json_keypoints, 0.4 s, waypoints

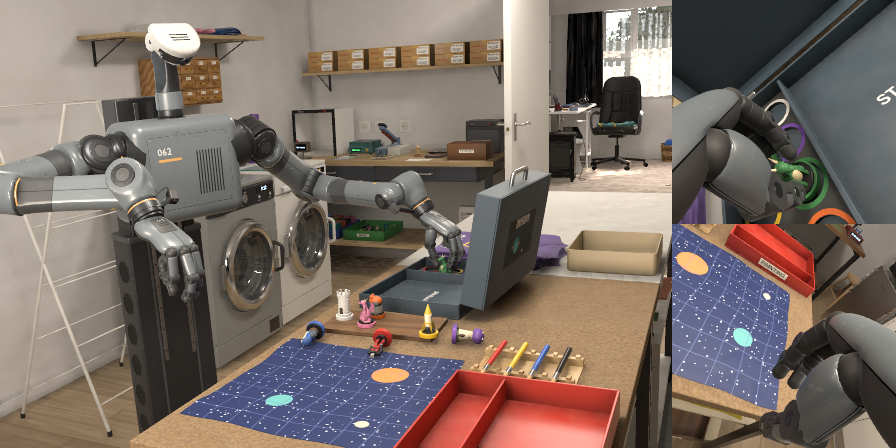R 562 -297 184, 1 -1 -100, 99 16 1, 34, tips 17 21 124, 26 72 125, 6 72 125, -13 40 67. L 433 512 50, 0 1 -100, -94 -33 -1, 21, tips 17 -27 124, 25 -65 125, 6 -65 124, -13 -42 57. Base. Camera 1761 -885 546, -77 61 -19, 63 78 -5
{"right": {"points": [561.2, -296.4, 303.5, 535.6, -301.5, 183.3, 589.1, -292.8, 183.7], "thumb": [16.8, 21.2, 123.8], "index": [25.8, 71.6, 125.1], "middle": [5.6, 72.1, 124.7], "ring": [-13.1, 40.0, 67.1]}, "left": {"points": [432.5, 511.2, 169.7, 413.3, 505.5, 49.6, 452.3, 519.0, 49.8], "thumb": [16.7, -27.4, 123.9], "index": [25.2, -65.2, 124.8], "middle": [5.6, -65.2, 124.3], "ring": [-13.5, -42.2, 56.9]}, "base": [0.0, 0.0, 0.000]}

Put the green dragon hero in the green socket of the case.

{"right": {"points": [561.4, -296.1, 303.2, 535.8, -301.3, 183.0, 589.2, -292.5, 183.4], "thumb": [16.9, 21.0, 124.0], "index": [25.4, 71.6, 125.1], "middle": [5.6, 72.4, 124.6], "ring": [-13.4, 40.0, 67.2]}, "left": {"points": [433.3, 510.2, 165.7, 421.2, 507.0, 45.7, 446.3, 515.7, 45.8], "thumb": [17.7, -37.8, 121.5], "index": [25.2, -59.7, 123.5], "middle": [5.6, -60.5, 122.7], "ring": [-13.3, -41.8, 57.1]}}
